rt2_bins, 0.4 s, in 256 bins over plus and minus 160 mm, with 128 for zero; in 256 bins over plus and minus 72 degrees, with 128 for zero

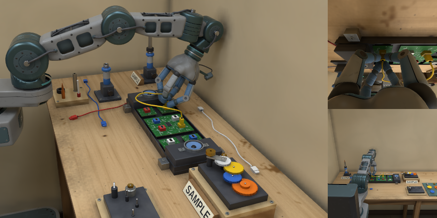R 618 -84 837, -53 -3 -85, -57 -73 38, 8, tips 0 -18 156, 20 0 156, 0 9 153, -11 0 153. Base. Camera 236 -1133 1359, 30 84 -45, 94 -33 3

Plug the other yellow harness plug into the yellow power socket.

0 127 128 130 128 127 128 255 128 127 128 132 128 130 128 128 128 128 128 128 128 128 128
